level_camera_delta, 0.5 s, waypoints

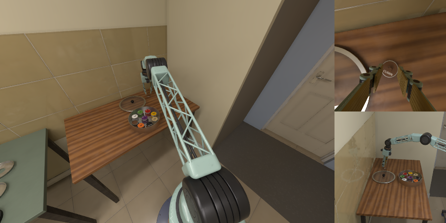R -231 701 1176, -6 98 17, 95 0 32, 44. Base. Camera 769, 0 65 76, 100 0 0

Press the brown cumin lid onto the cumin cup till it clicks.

R498522501501500500500 B500500500
